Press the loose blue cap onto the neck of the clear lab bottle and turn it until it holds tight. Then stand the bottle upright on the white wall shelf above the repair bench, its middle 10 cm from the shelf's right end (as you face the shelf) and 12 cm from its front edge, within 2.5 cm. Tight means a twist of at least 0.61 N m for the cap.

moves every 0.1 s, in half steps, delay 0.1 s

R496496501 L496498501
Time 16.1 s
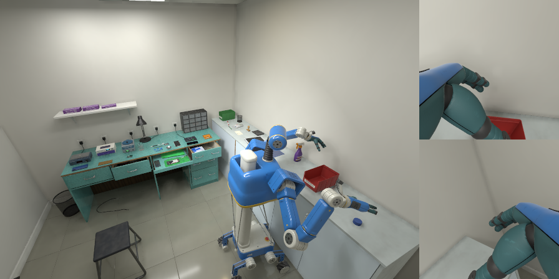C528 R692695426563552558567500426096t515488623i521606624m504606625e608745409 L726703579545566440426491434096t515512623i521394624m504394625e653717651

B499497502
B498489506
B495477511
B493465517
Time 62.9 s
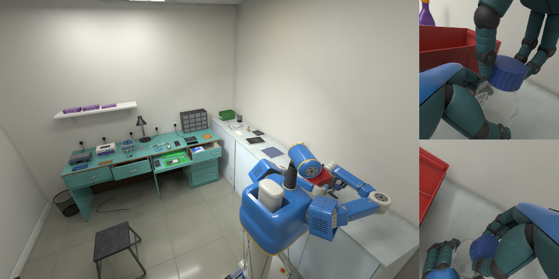C528 R732750516500600501599500485037t514520624i522571625m504573625e725707439 L732769514580557483479501402061t515491625i521416626m504415626e643751566

R499504498500540500500t508543483
R499504498500540500500
R497504499500538500500
R498504501498554501500
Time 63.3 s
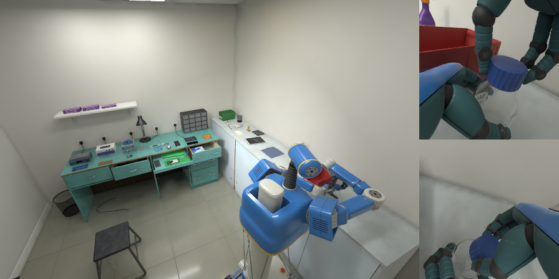C528 R732750515500600500592500460037t515520624i522571625m504572625e724706444 L732769514580557483479501402061t515491625i521416626m504415626e643751566

R499504498498580501500
R499504498500604500500
R499502498500616500500
R499502498500612500500
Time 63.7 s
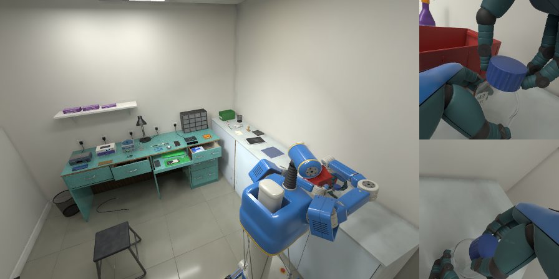C528 R733750515500600500559500419037t516520624i522571625m504572625e718694455 L732769515580557483479501402061t515491625i521416626m504415626e643751566

R499502498500592500500
R497502499500564500500
R497500499500534500500
R497500499500514500500
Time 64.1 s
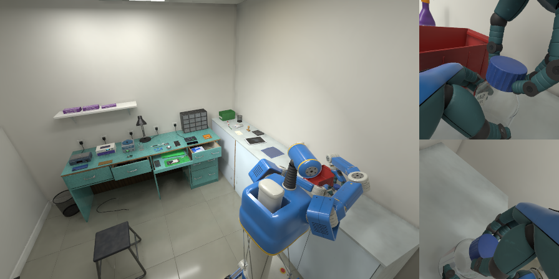C528 R733750515500600500508500400037t516520624i522571625m504572625e713690462 L732769515580557483479500402061t515491625i521416626m504415626e643751566

hold
hold
Rt505538487i498476493m501486496e497498503
Rt502517497i499490498m500494499
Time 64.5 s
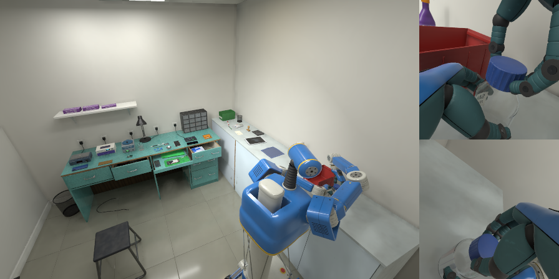C528 R733750515500600500506500400037t516519624i522571625m504572625e713690462 L732769515580557483479500402061t515491625i521416626m504415626e643751566

Rt500499500i500501500m500501500
Rt500497500i501502500m500502500
Rt500496500i501504500m500504500
Rt500488499i500513499m500513499
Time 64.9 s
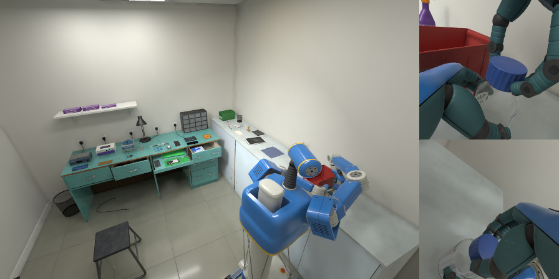C528 R733750515500600500506500400043t516517624i522574625m504575626e713689462 L732769515580557483479501402061t515491625i521416626m504415626e643751566

Rt499491500i499513500
Rt499495500i499506500m500506500
R497498499502498499500t499500500
R497498499502482499500t500502500m500498500e494480500
